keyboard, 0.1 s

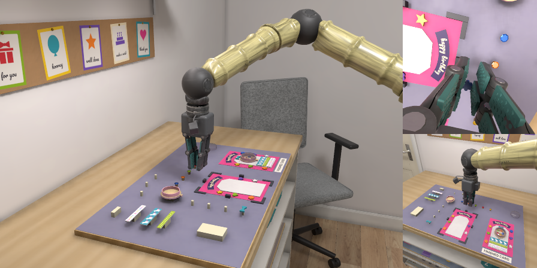R -15 422 1016, -1 100 0, -91 -1 42, 15. Camera 498, 0 31 95, 100 1 0

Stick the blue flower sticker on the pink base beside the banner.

> d21 f5 w1 x3
